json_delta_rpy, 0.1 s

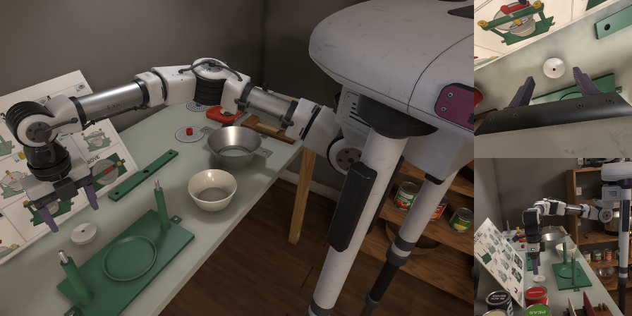R 500 558 864, 0 1 -100, 21 -98 -1, 76. Base. Camera -64 517 1360, 66 -44 -61, -56 -83 1

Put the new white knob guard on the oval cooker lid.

{"arm": {"position": {"x": -1.3, "y": -0.7, "z": -4.1}}}
